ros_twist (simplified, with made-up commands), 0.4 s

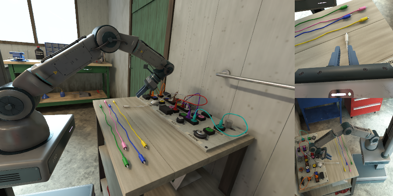R 525 211 90, -66 9 -74, 10 99 4, 18. Base. Camera 386 -521 318, 24 92 -31, 97 -23 7

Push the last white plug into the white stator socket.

twist: {linear: {x: -0.070, y: 0.036, z: -0.068}, angular: {x: -0.06, y: 0.33, z: -0.09}}
gripper: {position: 0.018}
cmd_vel: {linear: {x: 0.000, y: 0.000}, angular: {z: 0.000}}
